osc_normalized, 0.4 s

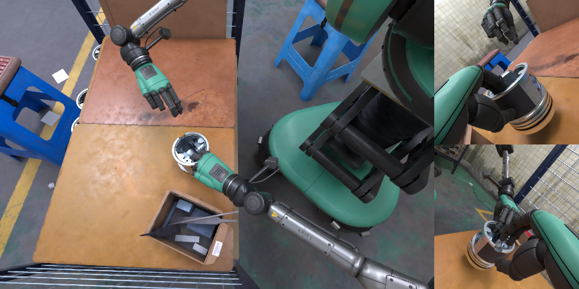R 432 -453 542, 8 50 -86, 16 85 51, 27, tips 15 26 124, 24 68 125, 6 68 125, -10 40 66, -21 39 60. L 473 -289 480, 7 -48 -87, -12 87 -48, 9, tips 13 -34 124, 23 -58 124, 7 -58 126, -10 -43 56, -22 -42 51. Camera 565 -121 1092, -25 -28 -93, -72 69 -1

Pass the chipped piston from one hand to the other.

[0.066, 0.374, -0.001, 0.000, 0.000, 0.000, 0.44, 0.000, 0.000, 0.000, 0.000, 0.000, 0.000, 0.000, 0.000, 0.000, 0.000, 0.000, 0.000, 0.000, 0.000, 0.000, -0.054, 0.202, 0.040, 0.007, 0.003, -0.372, 1.00, 0.000, 0.000, 0.000, 0.000, 0.000, 0.000, 0.000, 0.000, 0.000, 0.000, 0.000, 0.000, 0.000, 0.000, 0.000]
